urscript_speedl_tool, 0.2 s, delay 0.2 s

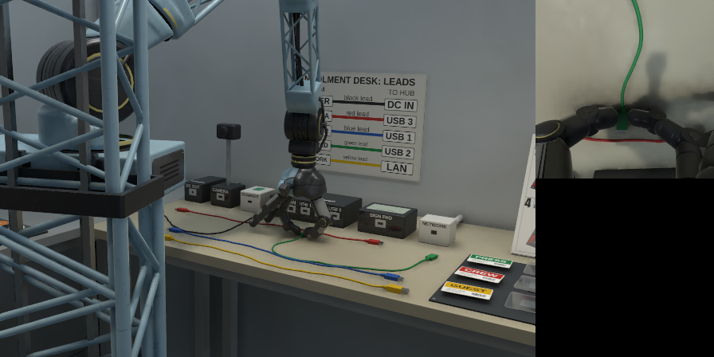R 91 412 1383, 0 100 7, -82 -4 57, 10, tips 0 -20 157, 30 126 156, 0 13 160, -30 121 160. Camera 419, 0 19 98, 100 -2 0

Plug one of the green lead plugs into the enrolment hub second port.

speedl(in_tool([0.000, 0.000, 0.000, 0.00, 0.00, 0.00]), a=5)
rq_move(208)
set_thumb([0.000, -0.047, 0.010])
set_index([0.000, 0.000, 0.000])
set_middle([0.000, 0.060, 0.004])
set_ring([0.000, 0.007, -0.011])
